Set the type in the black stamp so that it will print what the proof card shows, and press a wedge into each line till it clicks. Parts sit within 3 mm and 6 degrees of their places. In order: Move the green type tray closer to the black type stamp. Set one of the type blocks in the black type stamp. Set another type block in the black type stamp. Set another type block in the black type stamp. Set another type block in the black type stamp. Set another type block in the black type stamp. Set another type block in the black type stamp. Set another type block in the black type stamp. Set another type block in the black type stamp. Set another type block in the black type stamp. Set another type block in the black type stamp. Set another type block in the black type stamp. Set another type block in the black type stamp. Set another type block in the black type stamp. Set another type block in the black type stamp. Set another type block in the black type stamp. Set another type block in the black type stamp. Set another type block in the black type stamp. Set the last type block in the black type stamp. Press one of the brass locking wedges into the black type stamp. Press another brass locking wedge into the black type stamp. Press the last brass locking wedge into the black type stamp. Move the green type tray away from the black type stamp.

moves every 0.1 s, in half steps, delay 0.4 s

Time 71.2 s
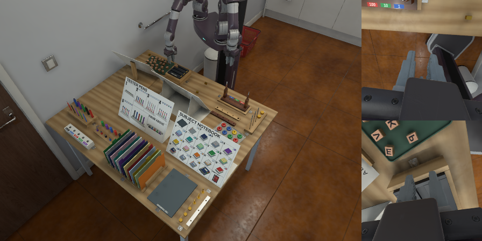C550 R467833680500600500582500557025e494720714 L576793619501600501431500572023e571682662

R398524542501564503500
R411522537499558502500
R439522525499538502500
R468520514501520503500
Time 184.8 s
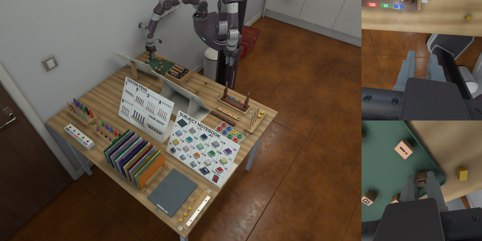C550 R427853722500600500445500584019e464739738 L576793619501600501431500572023e571683663

R534450463498518499500
R555460435497530501500
R570470415496540500500
R577478405495546502500
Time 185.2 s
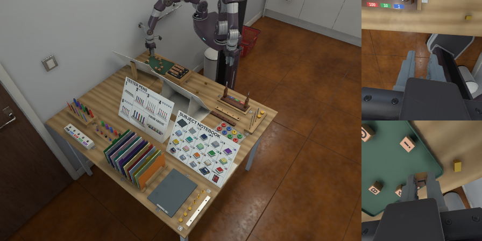C550 R427844722499600500447500585019e466732739 L576793619501600501431500572023e571683663

R577478405493546501500
R580478404492546499500
R581478405492546499500
R581478405492546499500
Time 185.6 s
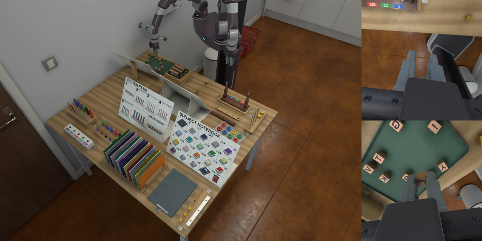C550 R439837708497600499468501595019e474724732 L576793619501600501431500572023e571683663

R579480406492546499500
R579484406492546499500
R580490404492546499500
R580494404492544499500
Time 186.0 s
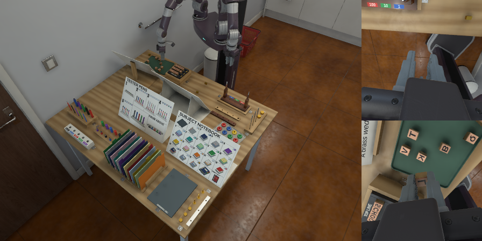C550 R453833690495600496496504600019e485720722 L576794619501600501431500572023e571683663

R580498404492544499500
R577502405490544498500
R573506414490540498500
R550518441493528497500
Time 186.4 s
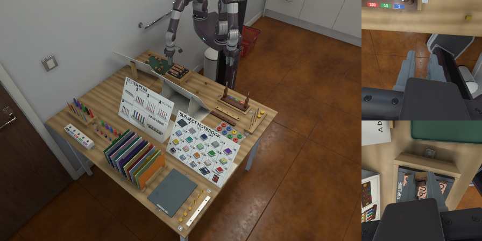C550 R470830668493600493532509594019e497719712 L576794618501600501431500572023e571683663

R524528471496514498500
R507522490
hold
hold
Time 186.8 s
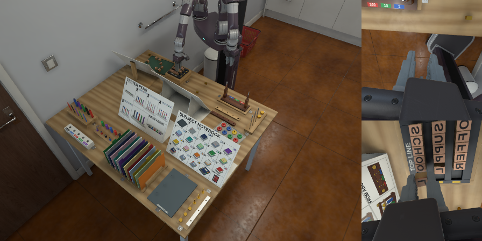C550 R485830649491599490558513580019e507724703 L576794618501600501431500572023e571683663

hold
hold
R501504503
R498508504
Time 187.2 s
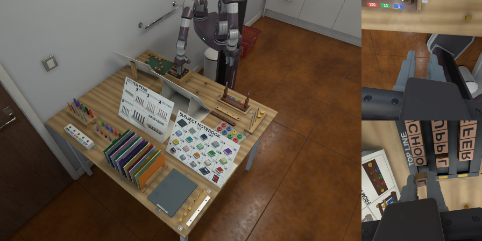C550 R487834647491599490561514578019e508729700 L576793619501600501431500572023e571683663

R498510504
R499508502
R499510502
R501508503
R503506503
